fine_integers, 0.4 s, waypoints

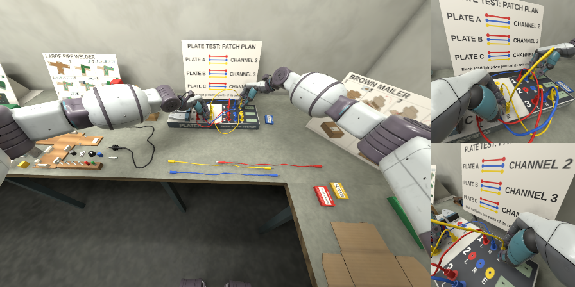R 934 -118 850, -22 49 -84, 94 35 -4, 0, tips 20 46 153, 25 71 155, 9 56 79. L 824 68 846, -5 -58 -81, -100 4 3, 0, tips 17 -55 150, 25 -66 154, 8 -56 78. Base. Camera 222 4 1353, 63 2 -78, 4 -100 0
93352,-11814,85038,-15124,-21490,-3882,0,2033,4613,15292,2458,7103,15472,888,5594,7864,82374,6847,84641,18233,-18772,5587,0,1748,-5469,15008,2499,-6595,15379,842,-5577,7847,0,0,0

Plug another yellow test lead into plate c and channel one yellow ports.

93320,-12000,85041,-15112,-21489,-3896,0,2409,7001,14399,2825,4747,14492,888,5506,7858,82004,6303,83991,18202,-18771,5541,58,2378,-6897,14430,2868,-4576,14512,841,-5576,7891,2,-40,-7
